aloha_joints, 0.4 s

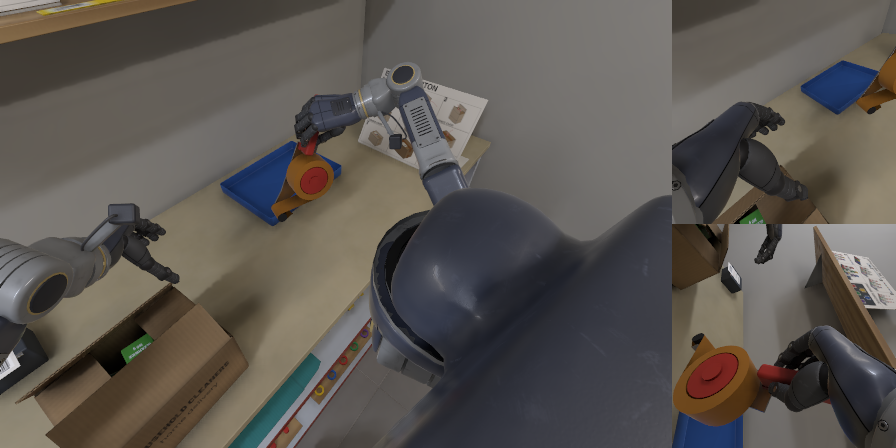R joints 77 64 -42 58 104 -87 -103, 515 -524 358, 64 5 -77, 35 86 36, 15, tips 17 27 124, 22 58 126, 5 57 125, -12 57 121, -28 53 109. L joints 9 71 -73 87 48 -61 62, 519 -144 324, -7 -42 -90, -94 34 -9, 91, tips 15 6 124, 21 -100 125, 4 -100 125, -13 -100 122, -28 -98 106. Torso joints 746. Base. Head -52 47. Camera 83 -66 756, 41 -54 -74, -79 -61 0
[0.166, 1.233, -1.269, 1.513, 0.842, -1.072, 1.075, 0.95, 0.015, 0.006, 0.124, 0.021, -0.100, 0.125, 0.004, -0.100, 0.125, -0.013, -0.100, 0.122, -0.028, -0.098, 0.106, 1.341, 1.123, -0.738, 1.005, 1.815, -1.516, -1.802, 0.16, 0.017, 0.027, 0.124, 0.022, 0.058, 0.126, 0.005, 0.057, 0.125, -0.012, 0.057, 0.121, -0.028, 0.053, 0.109, 0.746, 0.000, 0.000, 0.000, -0.913, 0.823]

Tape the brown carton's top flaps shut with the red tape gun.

[0.167, 1.232, -1.269, 1.516, 0.842, -1.072, 1.076, 0.95, 0.015, 0.006, 0.124, 0.021, -0.099, 0.125, 0.004, -0.100, 0.125, -0.013, -0.100, 0.121, -0.028, -0.100, 0.105, 1.208, 1.325, -0.703, 0.641, 1.885, -1.799, -2.134, 0.00, 0.019, 0.066, 0.107, 0.020, 0.035, 0.115, 0.005, 0.046, 0.120, -0.012, 0.055, 0.120, -0.027, 0.053, 0.109, 0.746, 0.000, 0.000, 0.000, -0.910, 0.824]
